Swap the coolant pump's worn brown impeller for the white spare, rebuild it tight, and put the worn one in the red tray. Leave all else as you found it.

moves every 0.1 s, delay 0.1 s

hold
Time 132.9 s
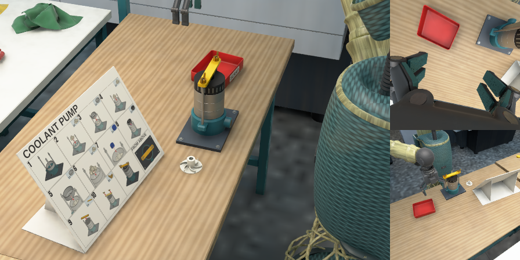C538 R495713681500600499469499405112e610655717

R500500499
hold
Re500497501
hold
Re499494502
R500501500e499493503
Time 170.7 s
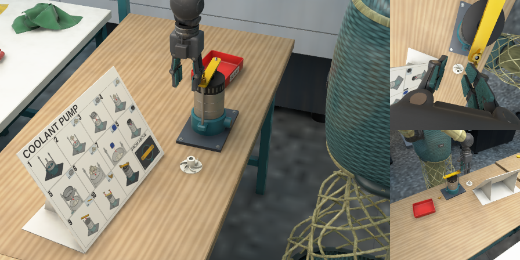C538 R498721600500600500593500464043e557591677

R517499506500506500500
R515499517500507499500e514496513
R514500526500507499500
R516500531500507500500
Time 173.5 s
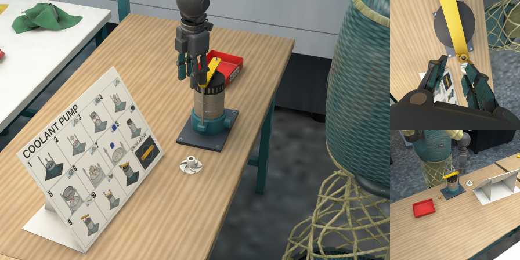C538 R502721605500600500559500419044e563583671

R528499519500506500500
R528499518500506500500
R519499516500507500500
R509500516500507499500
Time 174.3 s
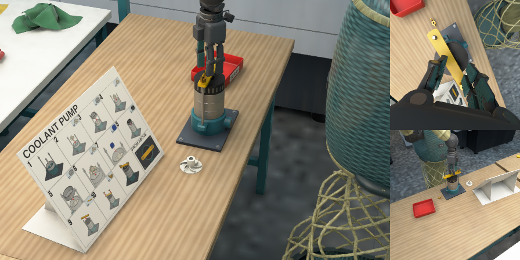C538 R511721621500600500542500409044e575578678

R480499497501506500500
R474499491500506500500
R471500489500507501500
R473500489500507501500
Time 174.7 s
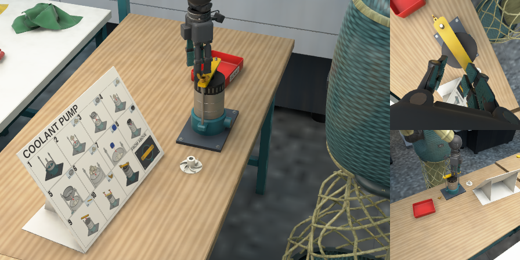C538 R501720618500600500533500406044e569580674

R481500488500507500500
R491500488500507500500
R499499484500506501500e495496485
R505499480500506501500e498494484
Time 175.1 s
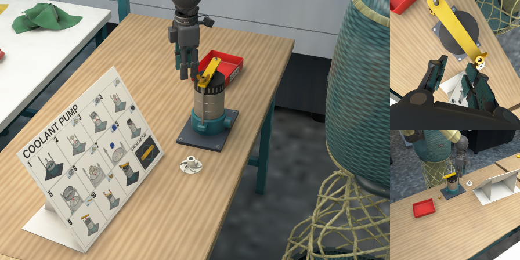C538 R496721613500600500524500403043e564580668

R510499482500507500500
R515499488500507500500
R523499496500506500500
R531500502499506500500
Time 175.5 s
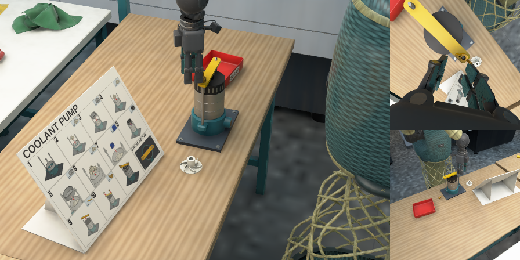C538 R502720608500600501514501401043e567576661

R534499504499507500500e520487500
R532499504500507500500e519488499
R524500505500506499500e515491499
R516500509500506499500e512493501
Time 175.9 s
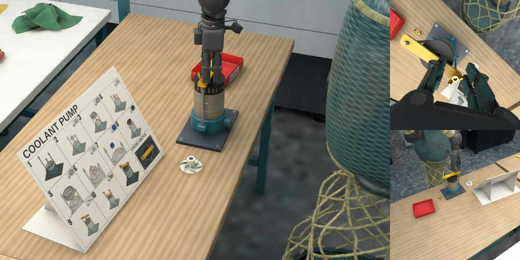C538 R515720610499600500504500400044e575571660

R509500516500506500500e510496506
R504500520500507500500e509498509
R498500518500507499500
R492499514500506499500
